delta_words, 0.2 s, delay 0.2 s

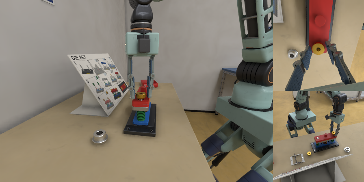R 14 130 400, 0 100 0, 99 0 15, 44. Base. Camera 272, 0 30 95, 100 1 0

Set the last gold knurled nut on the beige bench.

R right 0 cw 30 close 41
